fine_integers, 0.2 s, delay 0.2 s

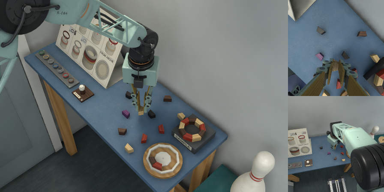R 830 43 87, 2 1 -100, 61 -79 1, 18. Base. Camera 279 -566 1069, 45 49 -75, 74 -68 0
83044,4284,8703,29755,10073,271,1799,0,0,0

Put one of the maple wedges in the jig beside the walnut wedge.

78092,-4714,8836,29999,9195,7,1348,20,-3,2
